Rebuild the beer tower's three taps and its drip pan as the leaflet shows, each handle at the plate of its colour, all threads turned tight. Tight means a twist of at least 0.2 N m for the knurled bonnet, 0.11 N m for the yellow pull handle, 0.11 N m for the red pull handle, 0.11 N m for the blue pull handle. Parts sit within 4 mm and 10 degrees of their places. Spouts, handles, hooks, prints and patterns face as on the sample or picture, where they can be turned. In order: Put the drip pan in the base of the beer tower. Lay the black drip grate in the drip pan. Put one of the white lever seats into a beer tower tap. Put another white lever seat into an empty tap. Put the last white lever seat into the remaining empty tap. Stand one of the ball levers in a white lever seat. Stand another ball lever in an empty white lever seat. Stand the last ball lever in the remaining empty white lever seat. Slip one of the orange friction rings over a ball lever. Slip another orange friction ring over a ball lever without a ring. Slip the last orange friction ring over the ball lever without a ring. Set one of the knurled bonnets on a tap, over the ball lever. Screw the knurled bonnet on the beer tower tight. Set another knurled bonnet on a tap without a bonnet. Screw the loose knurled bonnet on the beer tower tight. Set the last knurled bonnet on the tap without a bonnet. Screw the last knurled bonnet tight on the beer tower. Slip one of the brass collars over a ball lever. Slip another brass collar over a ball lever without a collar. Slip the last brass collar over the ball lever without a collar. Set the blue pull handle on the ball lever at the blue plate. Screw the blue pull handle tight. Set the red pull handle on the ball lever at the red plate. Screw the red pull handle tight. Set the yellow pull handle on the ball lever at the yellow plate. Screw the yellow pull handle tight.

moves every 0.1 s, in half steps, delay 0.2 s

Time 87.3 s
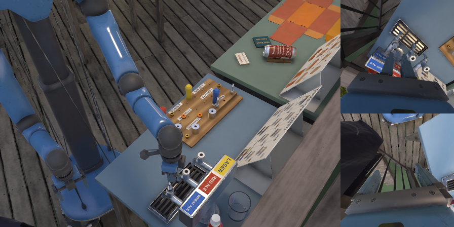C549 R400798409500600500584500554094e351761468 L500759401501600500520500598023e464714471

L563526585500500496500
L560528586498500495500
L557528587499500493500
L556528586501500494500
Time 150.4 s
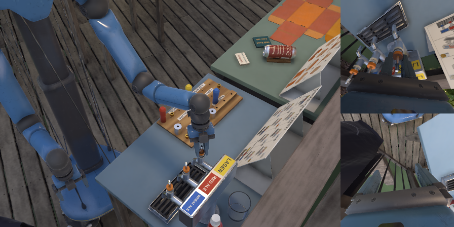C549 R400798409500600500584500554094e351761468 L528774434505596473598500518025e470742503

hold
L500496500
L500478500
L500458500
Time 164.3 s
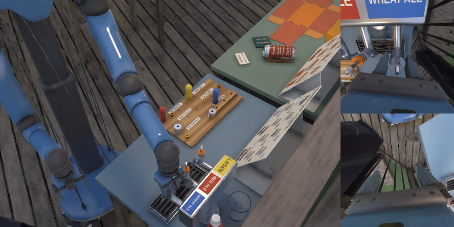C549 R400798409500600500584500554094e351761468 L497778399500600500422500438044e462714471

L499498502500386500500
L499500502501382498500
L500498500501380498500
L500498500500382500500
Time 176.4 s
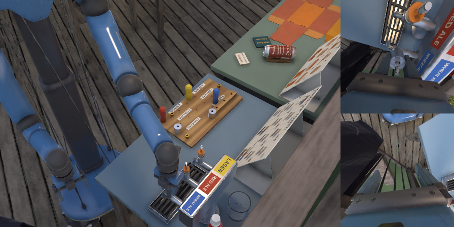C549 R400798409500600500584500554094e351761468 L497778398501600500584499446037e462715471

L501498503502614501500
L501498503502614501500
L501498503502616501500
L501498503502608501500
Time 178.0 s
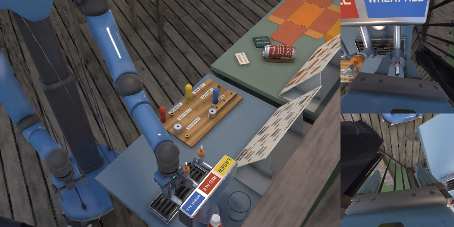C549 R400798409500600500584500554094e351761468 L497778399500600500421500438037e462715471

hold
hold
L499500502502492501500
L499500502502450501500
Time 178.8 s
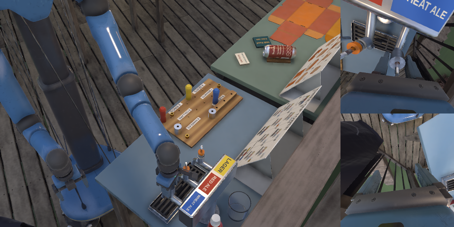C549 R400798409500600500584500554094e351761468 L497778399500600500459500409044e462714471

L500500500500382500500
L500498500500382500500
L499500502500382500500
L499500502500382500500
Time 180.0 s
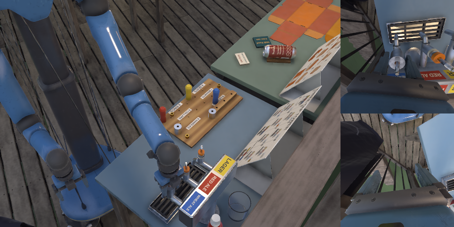C549 R400798409500600500584500554094e351761468 L497778399500600500583500556044e462714470

L498498499500382500500
L500500500500382500500
L500498500501382498500
L499500502500382500500
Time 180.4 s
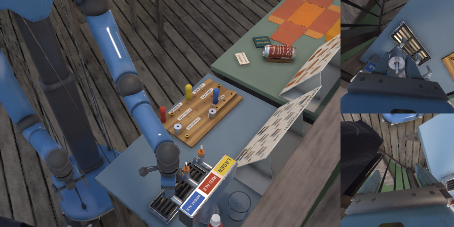C549 R400798409500600500584500554094e351761468 L497778399500600500497500600044e462714471

L500500500500382500500
L500500500500380500500
L500498500500382500500
L499500502500382500500
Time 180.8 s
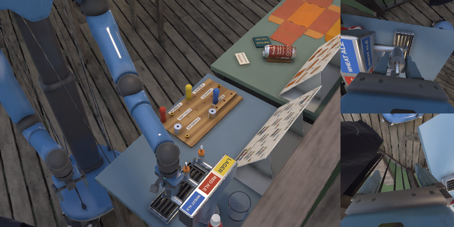C549 R400798409500600500584500554094e351761468 L497778399500600500427500568044e462714471

L500500500501390498460
L500500500501430498460
L500498500500476500460
hold
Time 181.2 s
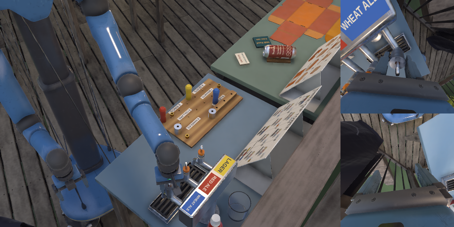C549 R400798409500600500584500554094e351761468 L497778399500600500402500482044e462715471

L499500502500500500490
L500500500500500500490
L500500500500508500490
L500500500500546500500
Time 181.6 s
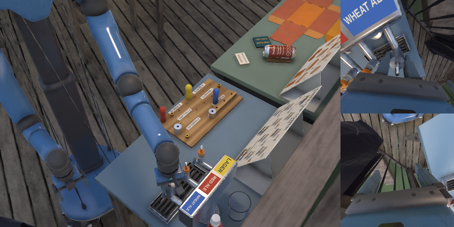C549 R400798409500600500584500554094e351761468 L497778399500600500403500477037e462715471

L500500500500588500500
L499500502499606502500
L499500502499608502500
L499498502500608500500
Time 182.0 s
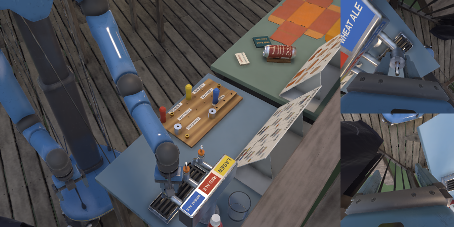C549 R400798409500600500584500554094e351761468 L497778399500600500402500521037e462714471

L499498502499610502500
L499498502501610503500
L499498502500608500500
L499498502500608500500
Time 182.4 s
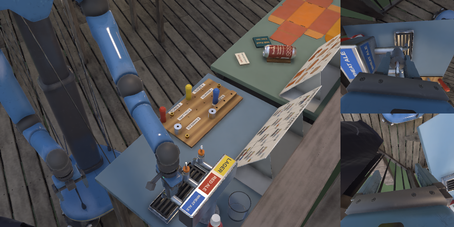C549 R400798409500600500584500554094e351761468 L497778399500600500449500586037e462715471

L499498502500610500500
L499498502500610500500
L499498502500608500500
L499498502500608500500
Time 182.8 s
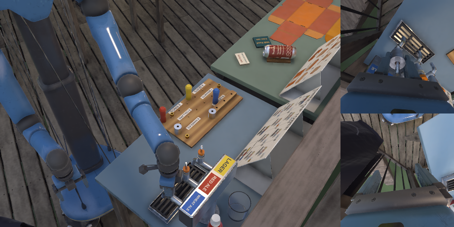C549 R400798409500600500584500554094e351761468 L497778399500600500529500596037e462715471

L499498502500610500500
L499498502500610500500
L499498502500610500500
L499498502500610500500
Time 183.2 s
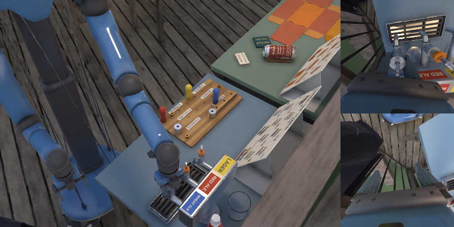C549 R400798409500600500584500554094e351761468 L497778399500600500585500552037e462715471

L500498500499604502500
L500498500500568500500
hold
hold
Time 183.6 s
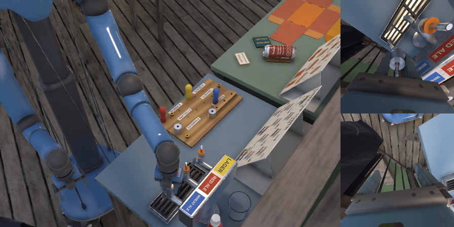C549 R400798409500600500584500554094e351761468 L497778399500600500596500472038e462714471

hold
L498498499500506500510
hold
hold
hold
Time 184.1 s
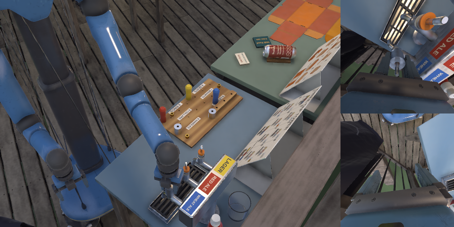C549 R400798409500600500584500554094e351761468 L497778399500600500595500467038e462714471

hold
hold
L501494503
L501482503
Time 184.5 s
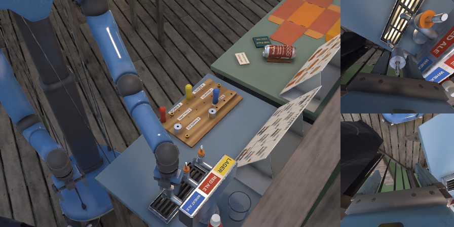C549 R400798409500600500584500554094e351761468 L497778399500600500594500465048e462714471

L500462500
L500442500
L499436502
L499446506
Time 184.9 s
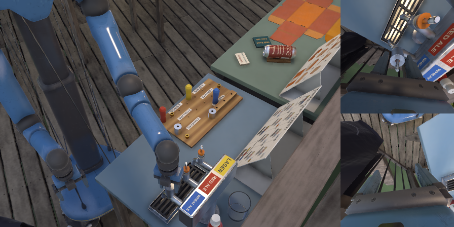C549 R400798409500600500584500554094e351761468 L497774399500600500594500465048e462715471

L498468514
L498494528499498502500
L498518548
L497540566497498501500
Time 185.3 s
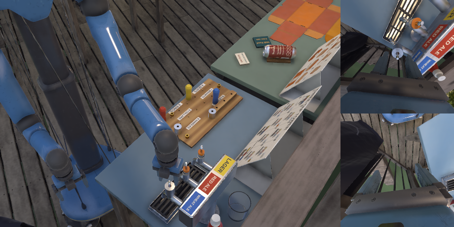C549 R400798409500600500584500554094e351761468 L497763400500600500594500465048e462716472

L498554582495498502500
L501558590495498502500
L507556593495498502500
L514554592495498502500
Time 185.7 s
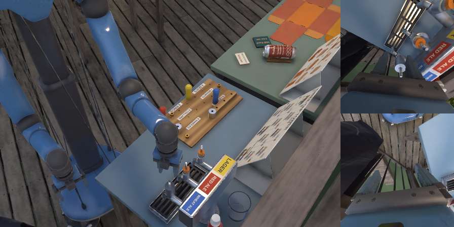C549 R400798409500600500584500554094e351761468 L496769411500600498594500467048e460733483

L520550592495496502500
L529546592493496501500
L536540591491496500500
L542536591490496502500
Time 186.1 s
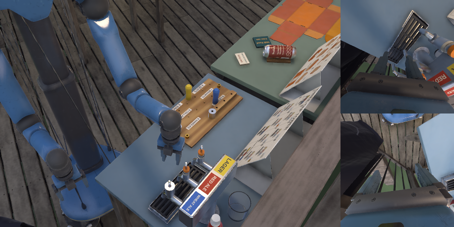C549 R400798409500600500584500554094e351761468 L499782434498600493595499469048e457748501

L547530591492494503500
L549528590492494503500
L552526589492496503500
L555524588493496501500
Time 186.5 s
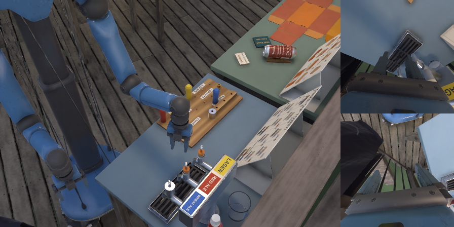C549 R400798409500600500584500554094e351761468 L508790454497599485596499472048e455755516

L555524588496496500500
L554524590497498503500
L556524591497498503500
L557524589497496501500
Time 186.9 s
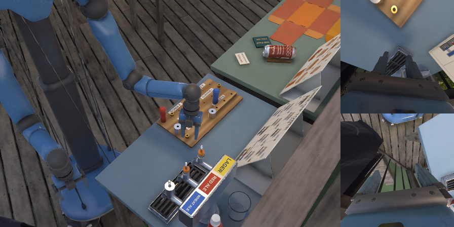C549 R400798409500600500584500554094e351761468 L518795472496598480597499475048e456758526

L555526588497496501500
L552528589497498501500
L551528591497498501500
L549530592497498501500
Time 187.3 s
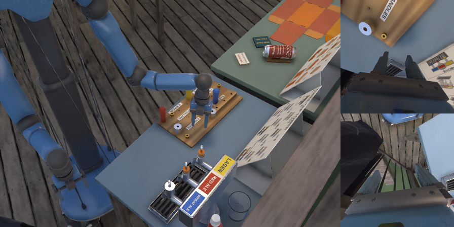C549 R400798409500600500584500554094e351761468 L532802494494597477597500477048e460757533

L547534591498498499500
L546534588498498499500
L538530576498498499500
L528522559
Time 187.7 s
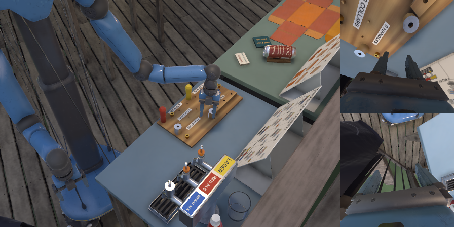C549 R400798409500600500584500554094e351761468 L542808512494596474598501478048e467755539

L517512536
L505504513
L499500502
hold
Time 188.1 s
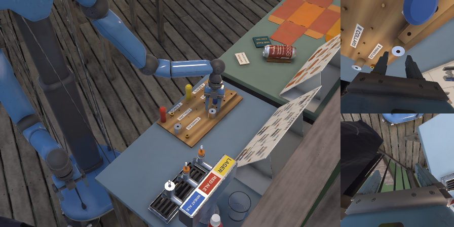C549 R401798409500600500584500554094e351761468 L550814527494596473598500479048e473752544

hold
L500530500
L500556500
L500550500
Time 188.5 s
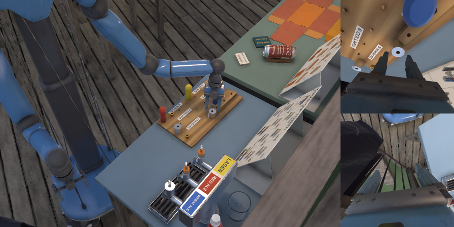C549 R400798409500600500584500554094e351761468 L549814528494596473598500479048e473752544

L502528501
L500512500
hold
hold
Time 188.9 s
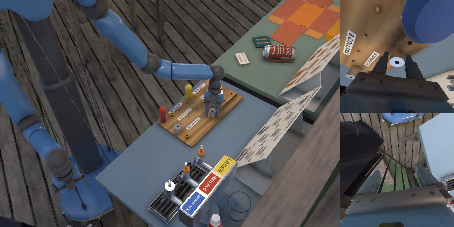C549 R401798409500600500584500554094e351761468 L550824528494596473598500479048e475751544

L500500500500500500460
L500500500500500500460
L500500500500500500460
hold
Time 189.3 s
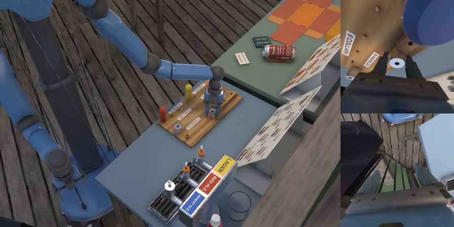C549 R400798409500600500584500554094e351761468 L549824528494596473598500479048e475751544

L499498502500500500462
hold
L500498500
L500488500
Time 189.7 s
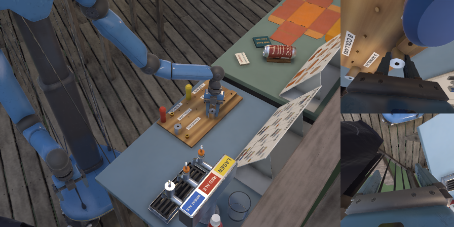C549 R400798409500600500584500554094e351761468 L550824528494596473598500479037e475751544

L501476498
L498462495500498500500
L494448484500496500500
L485438460500494500500
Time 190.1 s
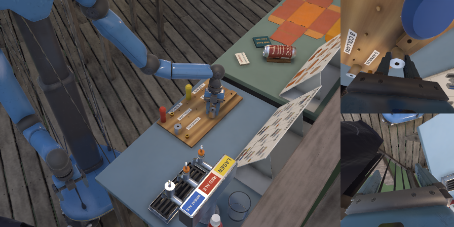C549 R401798409500600500584500554094e351761468 L550821527494596473598500480037e474751544

L480434438498492499500
L473436424498490499500
L471438417498488499500
L470442416498488499500
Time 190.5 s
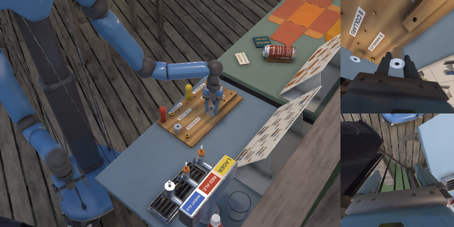C549 R400798409500600500584500554094e351761468 L546807517497596473599499485037e469754541

L470444416498488499500
L470446416496488498500
L470444414496486498500
L468444415496484498500
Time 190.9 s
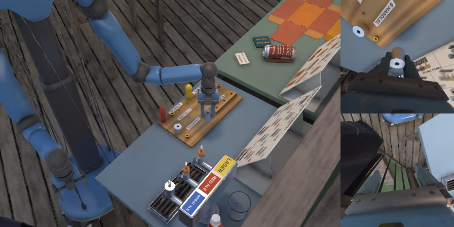C549 R400798409500600500584500554094e351761468 L540795499501596472600498495037e464756535

L465444416496482498500
L466446415498480499500
L468446415500478500500
L468448415499474502500
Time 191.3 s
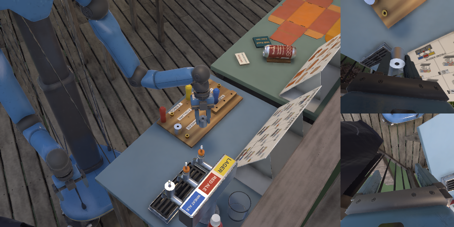C549 R400798409500600500584500554094e351761468 L532783480506595470600496508037e461756529

L469450414498472504500
L469452412500472504500
L472452411500472504500
L472454411501474503500
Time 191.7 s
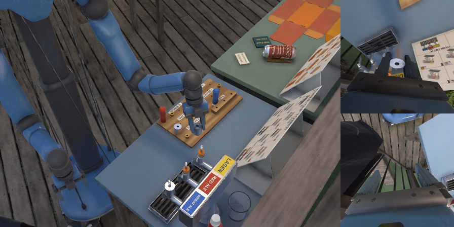C549 R400798409500600500584500554094e351761468 L525771461510595472596498527037e462754520

L473454409501478503500
L473456409501482503500
L473456409499484502500
L475456410500486500500
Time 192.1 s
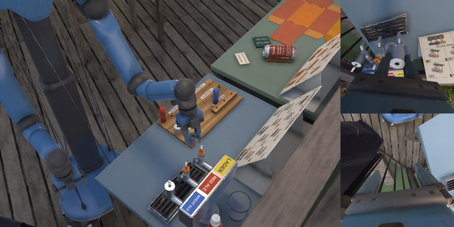C549 R400798409500600500584500554094e351761468 L520763443513596475590499543037e464747506

L477458415500488500500
L480468432498492499500
L486480452498496499500
L493488477
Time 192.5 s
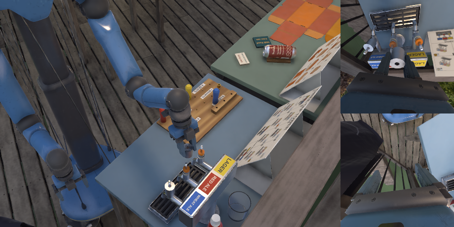C549 R400798409500600500584500554094e351761468 L515754423515596477585500553037e465738492

L498494495
hold
hold
hold
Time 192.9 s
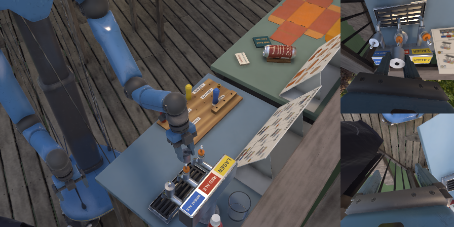C549 R400798409500600500584500554094e351761468 L513751416515596477584500555037e465734488

hold
L500528500
L502556501
L501566503
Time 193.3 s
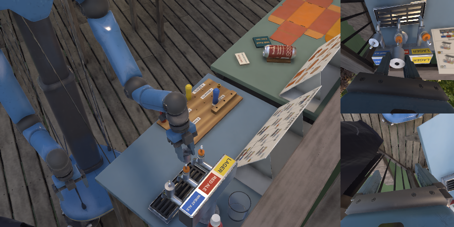C549 R400798409500600500584500554094e351761468 L513751417515596477584500555037e465734488

L499562502
L499544502
L500524500
L500516500
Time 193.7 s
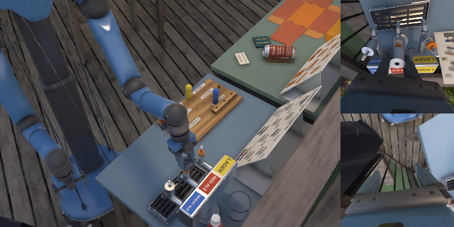C549 R401798409500600500584500554094e351761468 L513766417515596477584500555037e463739491

L497516501
L499518502
L499522502
L500526500
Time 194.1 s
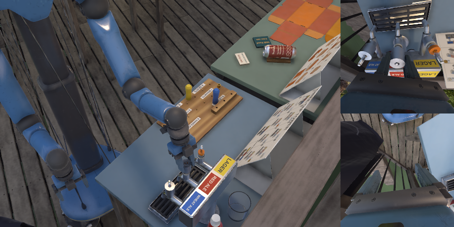C549 R400798409500600500584500554094e351761468 L513770417515596477584500554037e462740493

L500526500
L499520502
L499512502
hold
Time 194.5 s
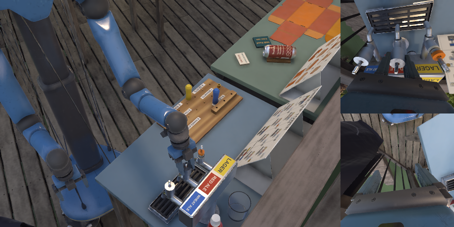C549 R400798409500600500584500554094e351761468 L513775417515596477584500554037e461741494

L499504502
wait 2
L499504502502498501510
L499504502502498501506
L499504502500500500500
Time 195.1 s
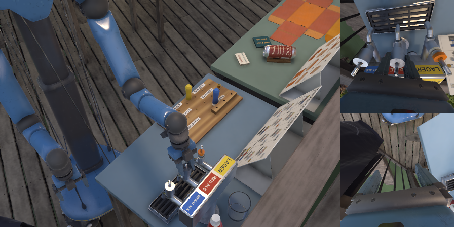C549 R400798409500600500584500554094e351761468 L513776417515596476584500554037e461741494

hold
L502500501507500503500
L499500502520500513500
L497500503529500519500
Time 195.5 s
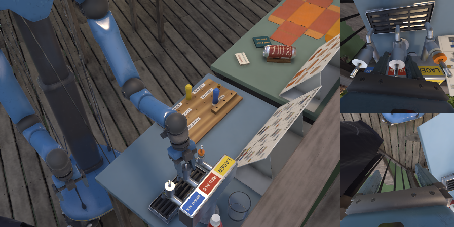C549 R400798409500600500584500554094e351761468 L513777417515596477584500555047e461742494

L499498502530500520500
L499498502523476517500
L498498504511430509500
L498498504502400501500
